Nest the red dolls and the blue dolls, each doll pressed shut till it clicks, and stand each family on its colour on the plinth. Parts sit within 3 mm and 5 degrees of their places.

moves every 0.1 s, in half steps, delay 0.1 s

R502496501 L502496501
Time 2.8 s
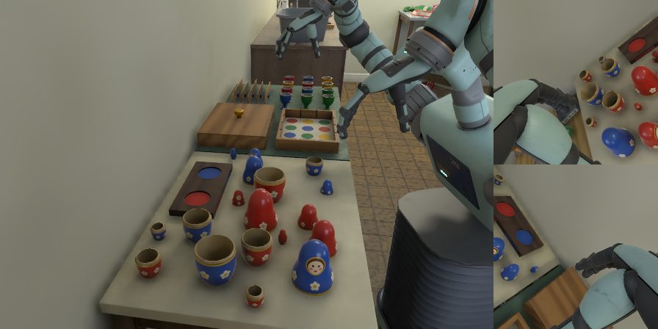C529 R534554496500600500400500492081t513490603i518589604m503590605e586550554 L548557383500600500600500508081t513510603i518411604m503410605e600557333

R504490501 L504490501e502494501
R508476500499500502500e504480499 L508476500499500502500e515474500
R512458501e513462499 L512458501e525454500
R512446501e516448496 L514446502499500502500e524442504
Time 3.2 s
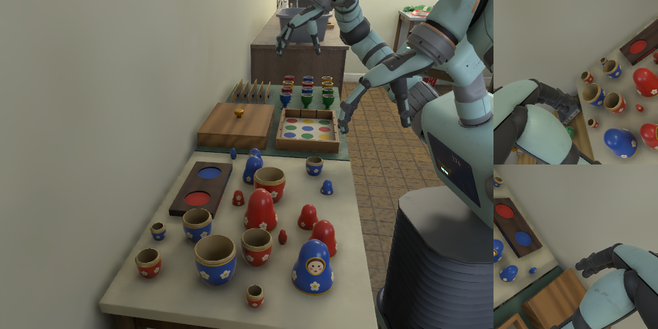C529 R535549496499600500400499492081t513490603i518589604m503590605e588545554 L549552383499600500600501508081t513510603i518411604m503410605e604551333

R508442500499500502500e512444493 L508440500e519440507
R502448501e512446495 L502446501e517444507
R498458499e511452497 L499458502e514450504
R498462499e509452496 L498462499e514454502
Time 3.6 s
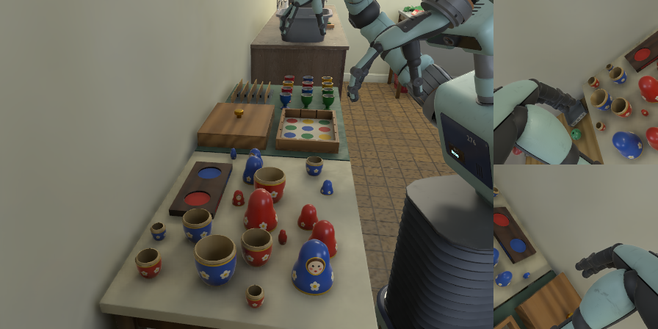C529 R536537496499600500400499492081t513490603i518589604m503590605e592533553 L550540383499600500600501508081t513510603i518411604m503410605e609538334

R500458500e509452496 L500460500e514452502
R502456501e510450494 L502458501e513452504
R502462501e509454496 L502462501e512456503
R498466501500500500500e507456496 L498464499e509458505
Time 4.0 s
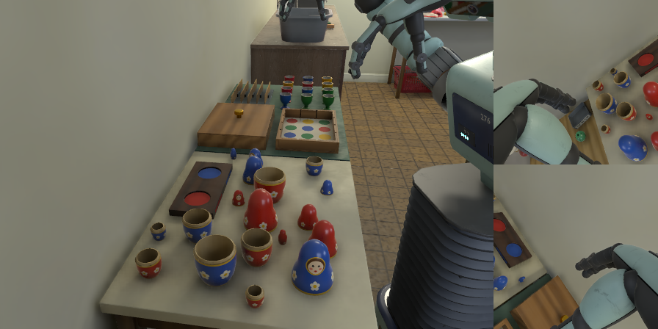C529 R535530496499600500400499492081t513490603i518589604m503590605e594525553 L550532383499600500600501508081t513510603i518411604m503410605e611529335

R496466501e506456493 L496466501e507458504
R496474499501500498500e505460495 L496472501e507460504
R496486499e502470499 L496484499501500498500e504470501
R498498501 L498498499
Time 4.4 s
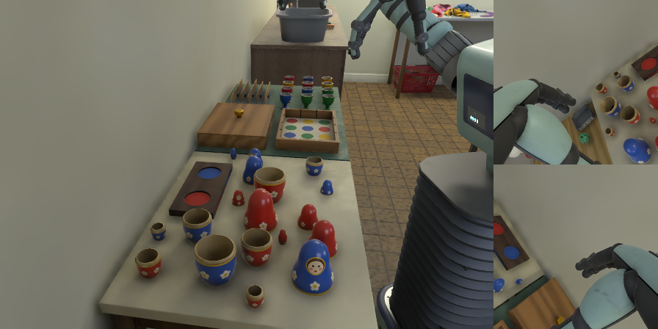C529 R534524496500600500400500492081t513490603i518589604m503590605e597513552 L548526383500600500600500508081t513510603i518411604m503410605e614518335

hold
R500498500
hold
hold
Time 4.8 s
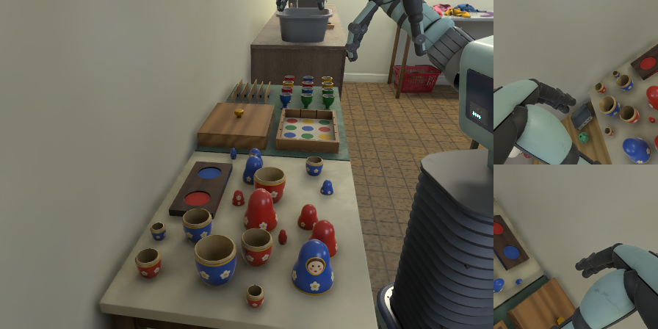C529 R533525496500600500400500492081t513490603i518589604m503590605e597513552 L548527383500600500600500508081t513510603i518411604m503410605e614518335

B502501499
B511503496
B524506492
R488502497 L488502497 B536509487
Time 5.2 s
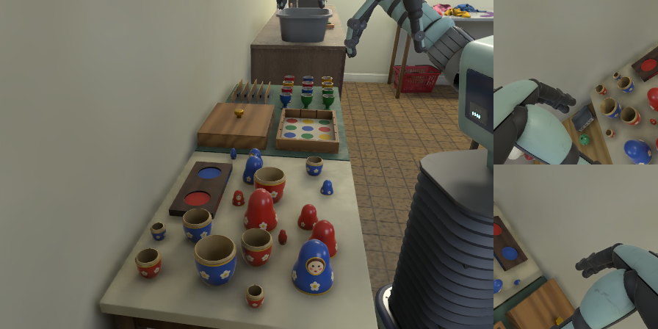C529 R531523497499600500400499494081t513490603i518589604m503590605e593513551 L544525384499600500600501507081t513510603i518411604m503410605e608518334

B545512484
B551513483
B551513483
B545511484
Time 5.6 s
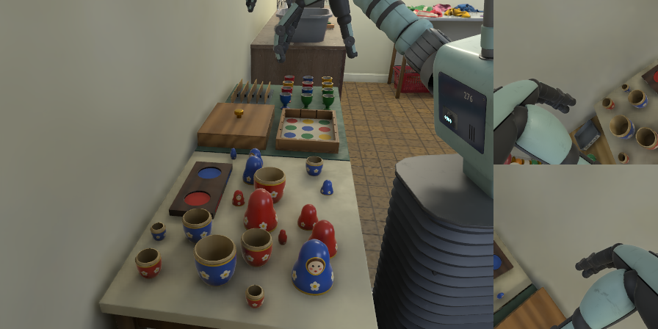C529 R512525496500600500400500498081t513490603i518589604m503590605e581514549 L520527382501600500600499502081t513510603i518411604m503410605e588518332

B536509487
B524506491
B511503496
hold
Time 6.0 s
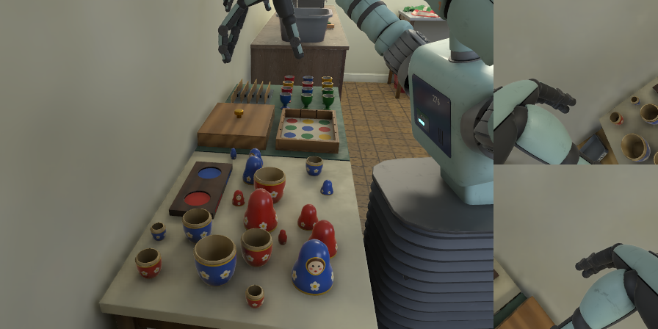C529 R500525497500600500400500501081t513490603i518589604m503590605e570513548 L504527383501600500600499499081t513510603i518411604m503410605e568518329

hold
hold
hold
hold
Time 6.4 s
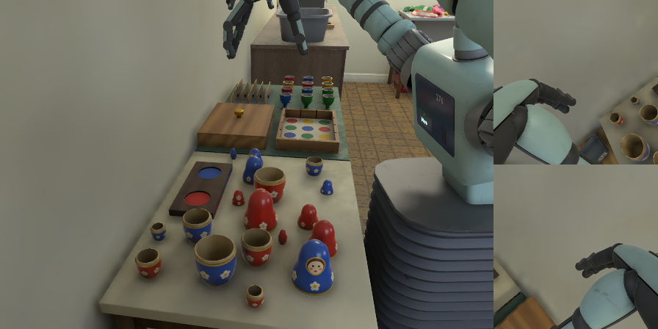C529 R502524497500600500400500501081t513490603i518589604m503590605e569513547 L506526383500600500600500499081t513510603i518411604m503410605e567518330

hold
hold
hold
R504496501 L504496501 E499507
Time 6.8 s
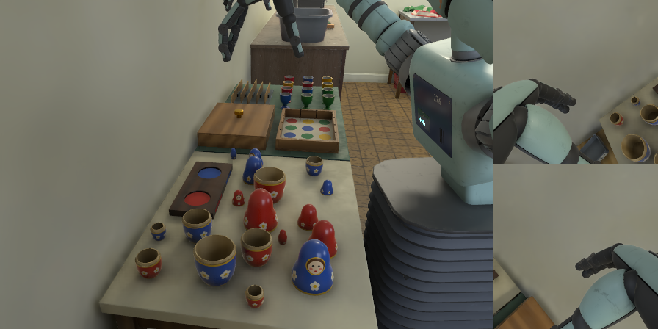C529 R501524497500600500400500501081t513490603i518589604m503590605e569513547 L505526383500600500600500499081t513510603i518411604m503410605e567518329

E494528
E489554
E486570
E487565
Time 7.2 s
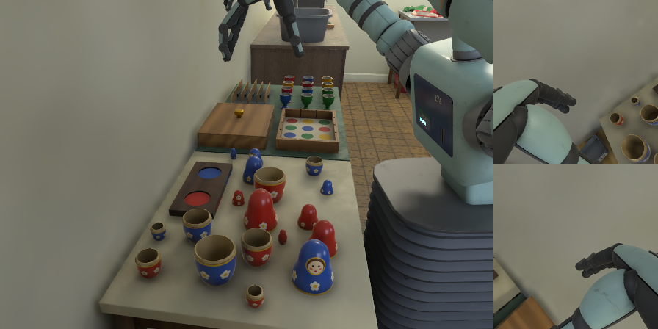C529 R501524497500600500400500501081t513490603i518589604m503590605e569513547 L505527383500600500600500499081t513510603i518411604m503410605e567518330

E492542
hold
hold
hold
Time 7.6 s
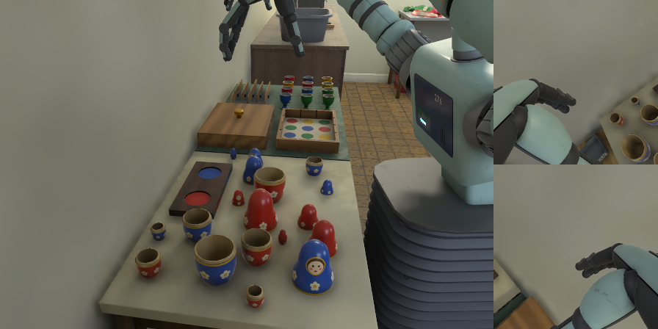C529 R501524497500600500400500501081t513490603i518589604m503590605e569513547 L505527383500600500600500499081t513510603i518411604m503410605e567518330

hold
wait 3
Li499500500m500508500
Li497500500m500529494
Li496500500m501547476
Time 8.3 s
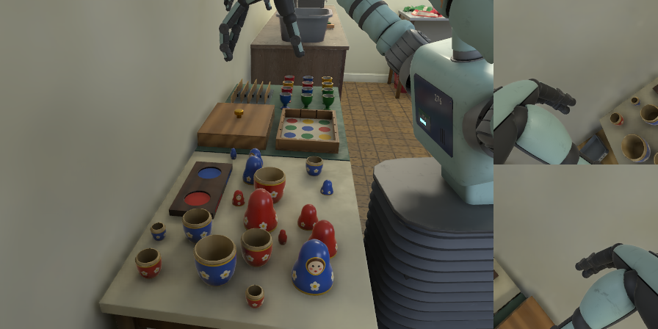C529 R501524497500600500400500501081t513490603i518589604m503590605e569513547 L505527383500600500600500499081t513510603i517411604m503415605e567518330

Li496500500m502542464
Lm502524467
hold
Lm500502493
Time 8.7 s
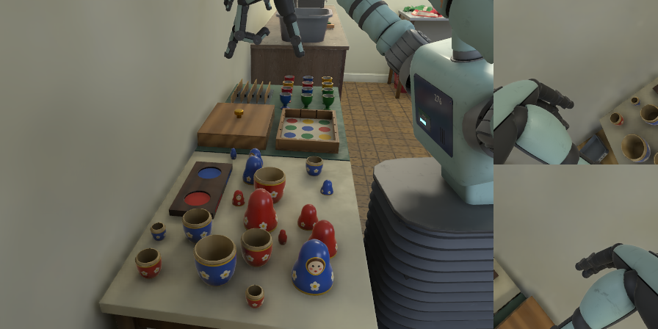C529 R501524497500600500400500501081t513490603i518589604m503590605e569513547 L505527383500600500600500499060t513511603i513412604m505463568e567518330

Lm500501495
L504502500t500497501i500504501
L506518503500502500500t500491501i500510501m500500497
L509538507500504500500t500489501i500512501
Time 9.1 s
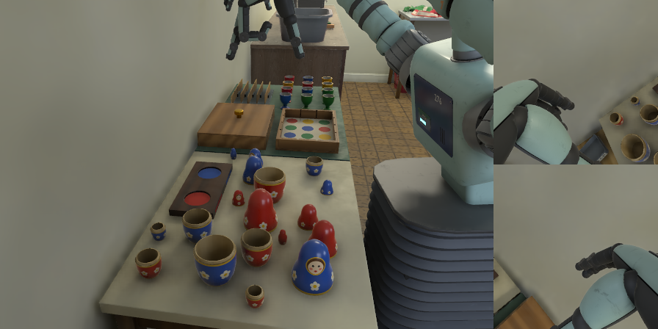C529 R501524497500600500400500501081t513490603i518589604m503590605e569513547 L505529384500600500600500498054t513507604i513417606m505464563e567519329

L511560511500506500500t500488500i500509499
L513578512500508500500t500489500i500508499
L516592514500508500500t500488500i500510500
L518600516502508500500t500487500i500513500
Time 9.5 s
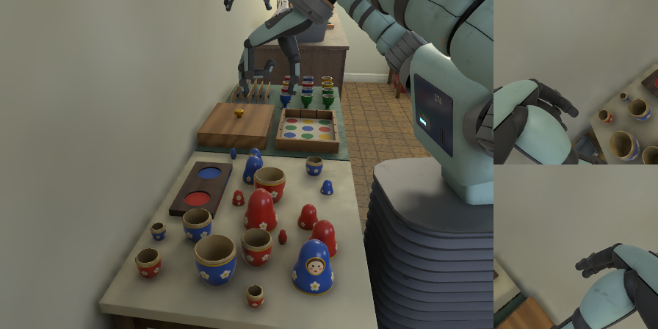C529 R501524497500600500400500501081t513490603i518589604m503590605e569513547 L508546386500600499600500493034t513493605i513430605m505463562e568525324

L516602516502510500500t500489500i500512500
L516600516500510500500t500490500i500505500
L516600516500510498500t500502500i500502500
L516602516500510498500t500492498i501512497m500500499
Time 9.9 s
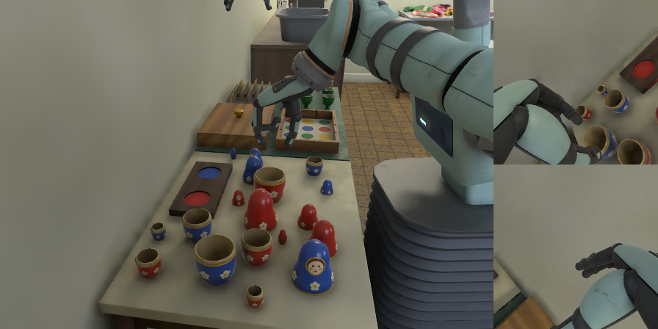C529 R501524497500600500400500501081t513490603i518589604m503590605e569513547 L511569390500600500599500486018t513482605i513440605m505464562e569533320

L516602516500510500500t500498500i500502500m500500501
L518602518500510500500t500492499i500507499m501500500
L518602518502510500500t500502500i499496501m500500501
L516596516502508500500t500501500
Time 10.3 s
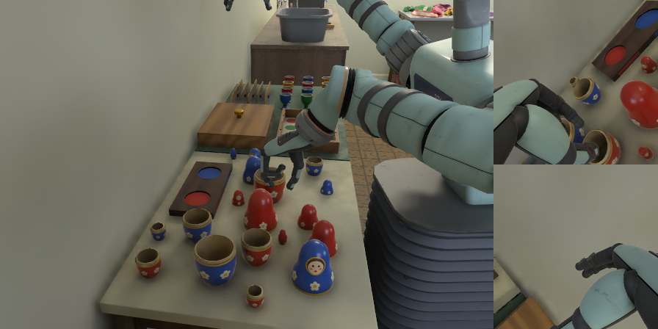C529 R501524497500600500400500501081t513490603i518589604m503590605e569513547 L514590393500600500598500479010t513478604i513446605m505464562e566540319

L513582512500508500500
L509564509500506500500
L507546507500504500500
L506528503e494512501
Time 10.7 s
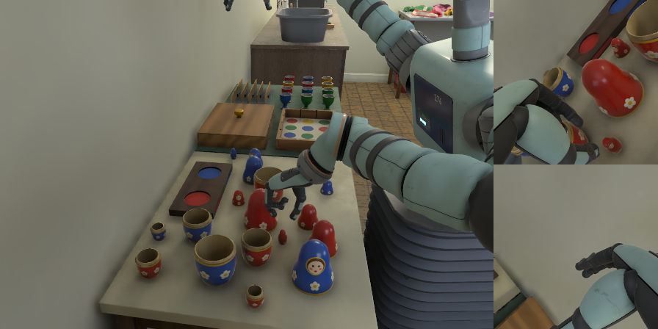C529 R501524497500600500400500501081t513490603i518589604m503590605e569513547 L516609396501600500596499474014t513480604i513443605m505464563e563551320

L504512500
L502504500
hold
hold
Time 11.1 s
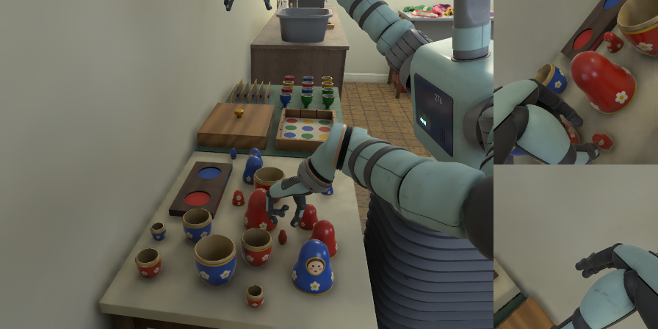C529 R501524497500600500400500501081t513490603i518589604m503590605e569513547 L516611396500600500596500474014t513480604i513443605m505464563e562551320

hold
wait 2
L504494500
hold
hold
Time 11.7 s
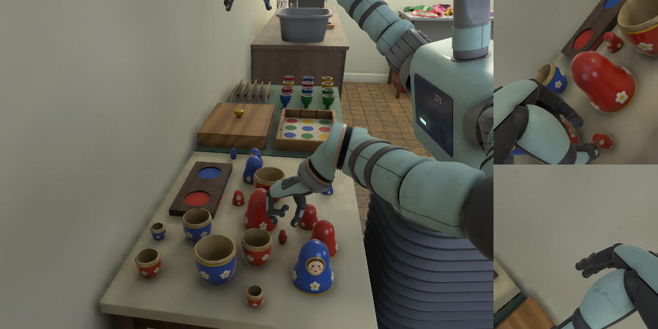C529 R501524497500600500400500501081t513490603i518589604m503590605e569513547 L516611396500600500596500474014t513480604i513443605m505464563e562551320

L500514500500502502500
L500530500
L502528500
L502516500
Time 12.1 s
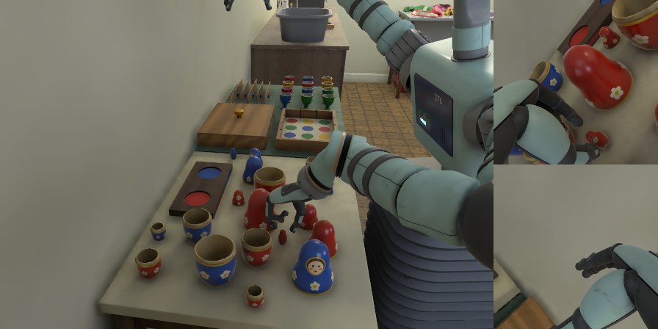C529 R501524497500600500400500501081t513490603i518589604m503590605e569513547 L516615396500600500596500473014t513480604i513443605m505464563e562554320

L502506502
hold
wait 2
Lt500496500i500504500
hold
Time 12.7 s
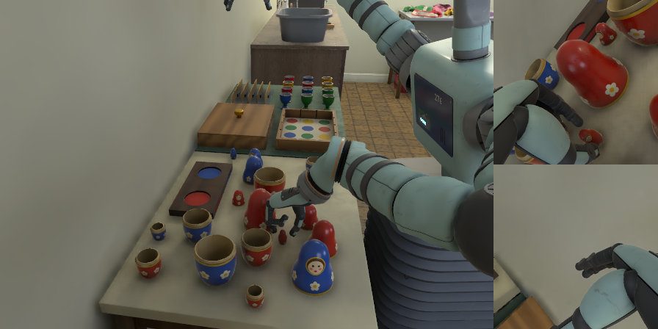C529 R501524497500600500400500501081t513490603i518589604m503590605e569513547 L516617396500600500596500473014t513480604i513443605m505464563e561555320

Lt500496500i500504500
Lt500497500i500505500
Lt500497500
Lt500497500i501505500
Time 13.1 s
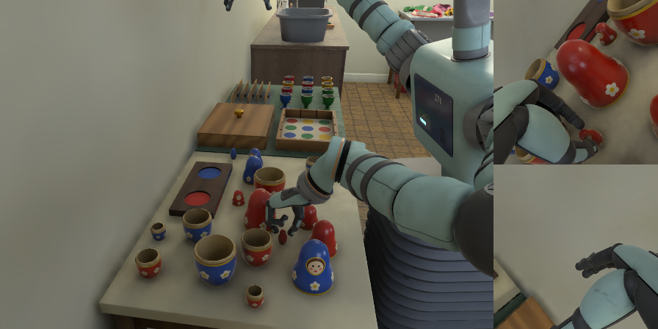C529 R501524497500600500400500501081t513490603i518589604m503590605e569513547 L516617396500600500596500473007t513475604i513448605m505464563e561555320

Lt500497500i501505500
Lt500497500i501505500
Lt499500500i500502499
Lt500498500i500502499m500500498
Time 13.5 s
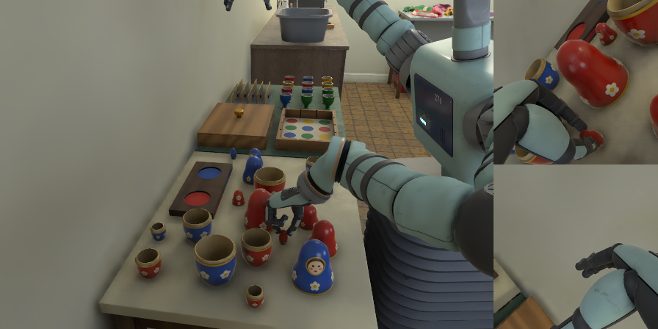C529 R501524497500600500400500501081t513490603i518589604m503590605e569513547 L516617396500600500596500473003t513473604i514452606m505464563e561555320

L502488498t500498499
L500472498t500496499i500503499m500500497
L499454494
L496438485i500502500
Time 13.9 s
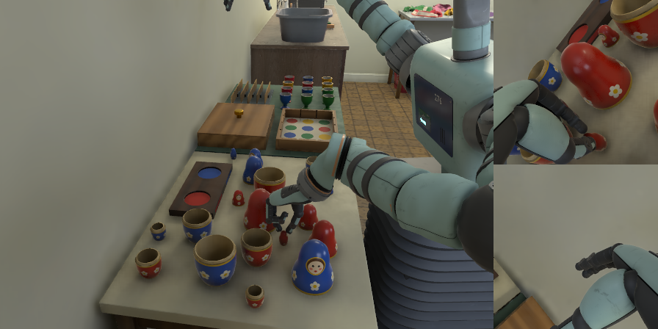C529 R501524497500600500400500501081t513490603i518589604m503590605e569513547 L516613396499600500596500473000t513471604i514454605m505463560e563552320

L490436469t500500501i500499501m500500502
L492460471t500498501i500502501m500500503
Lt500497501i500503500
Lt500495500
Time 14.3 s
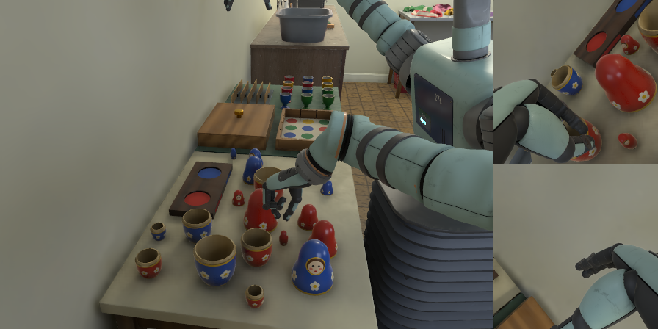C529 R501524497500600500400500501081t513490603i518589604m503590605e569513547 L514603390500600500596500473000t513470605i514454606m505464562e568546317

Lt500497500i500501500
L503502504t500505500i499491500
L509510509t500512500i499484501
L510520515i499487500
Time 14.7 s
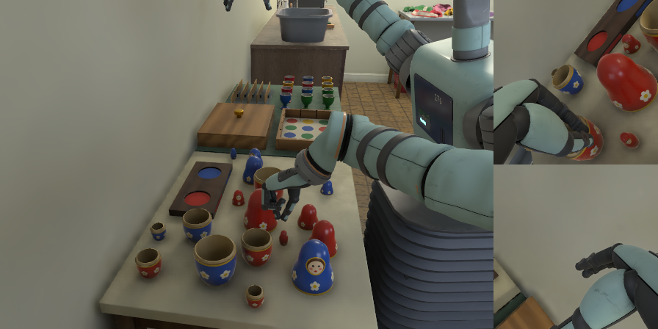C529 R501524497500600500400500501081t513490603i518589604m503590605e569513547 L514604391500600500596500473000t513469605i513453606m505463563e567547317

L512528518
L510526517
L508516513
L507508507
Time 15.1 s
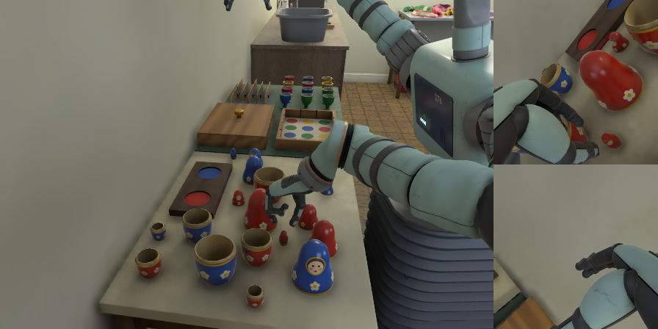C529 R501524497500600500400500501081t513490603i518589604m503590605e569513547 L516610395500600500596500473013t513479605i513442606m505463563e563551319

L506502503
hold
L502498500
hold
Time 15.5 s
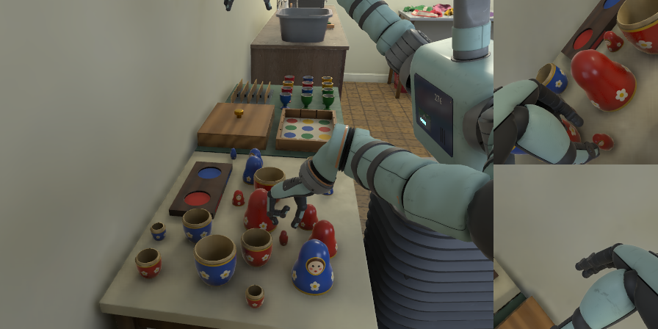C529 R501524497500600500400500501081t513490603i518589604m503590605e569513547 L517611395500600500596500473014t513479605i513442606m505463563e563552319

hold
L502514502500500498500
L500528502
L500526500
L502516500
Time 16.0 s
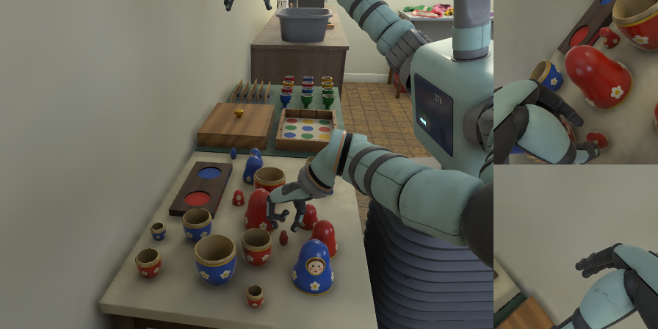C529 R501524497500600500400500501081t513490603i518589604m503590605e569513547 L516615395501600500596499473014t513479605i513442606m505463563e562555320

L504506500
hold
L502498500
hold
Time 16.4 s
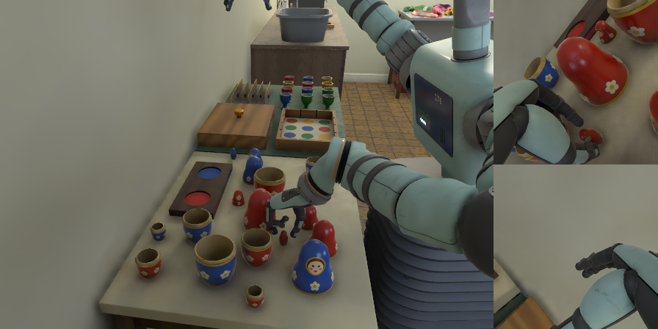C529 R501524497500600500400500501081t513490603i518589604m503590605e569513547 L516617395501600500596499473014t513479605i513442606m505463563e562556320

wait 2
Lt500493500i500507500
hold
Li500507500
Lt500494500i501508500
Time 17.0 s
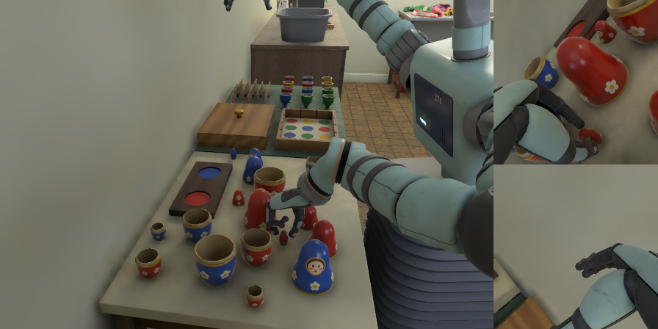C529 R501524497500600500400500501081t513490603i518589604m503590605e569513547 L516617395501600500596499473006t513474605i513448606m505463563e562556320

Lt500495500i501507500
Lt500498499i501504499
Lt501497499i501505498m500500498
Li500504498
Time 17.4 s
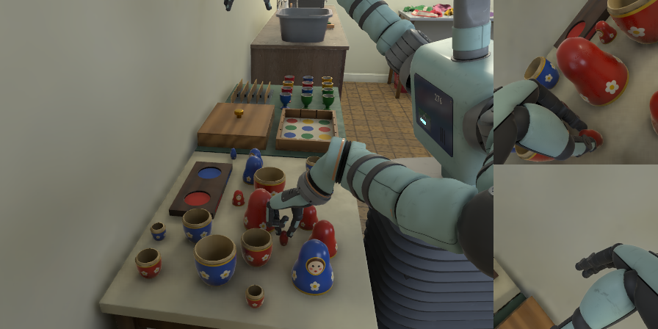C529 R501524497500600500400500501081t513490603i518589604m503590605e569513547 L516617395500600500596500473003t513473605i513452607m505463563e562556320

L502488500i500502498m500500497
L502472498
L499454494
L496438485t500495499i501503500
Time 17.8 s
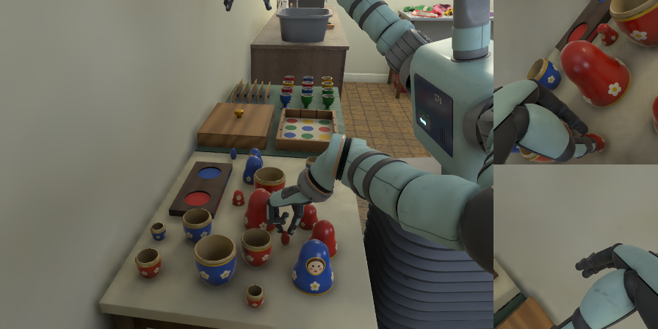C529 R501524497500600500400500501081t513490603i518589604m503590605e569513547 L516613395501600500596499473000t513471605i514455605m505463560e563552319

L490434467i500503500
L479440443t499496500i500502500m500500503
L469456426t499496501i500502500
L466476417t499496500
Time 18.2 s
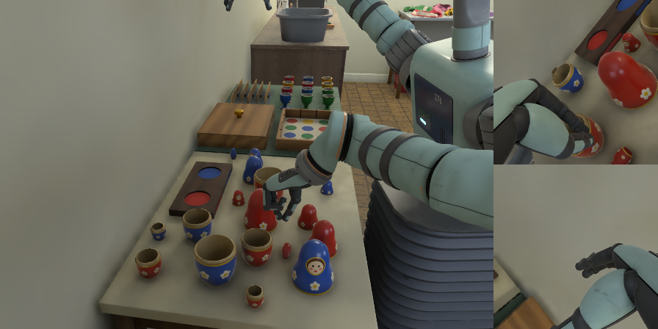C529 R501524497500600500400500501081t513490603i518589604m503590605e569513547 L512600386501600500596500473000t513467604i514457605m505464561e574544314

L464492413t500497499i500503499
L465502411500498502500t500496498i501505498m500500499
L469512422m500500498
L477524439i501504499m500500497
